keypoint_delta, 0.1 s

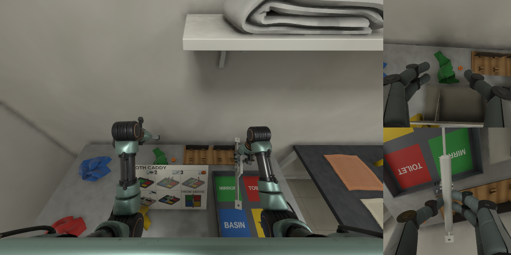R 276 654 329, -1 100 0, -98 -1 22, 9, tips 0 -13 145, 12 14 146, -12 14 146. L -224 543 399, 0 87 50, 100 0 0, 59, tips 0 39 146, 12 -38 147, -12 -38 147. Base. Head 0 49. Camera 1675, 0 75 66, 100 0 0

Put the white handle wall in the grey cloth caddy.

R485500493491500504508500495t500527483i500478489m500477489 L500500500504500500495500500t500500500i500500500m500500500 B500500500
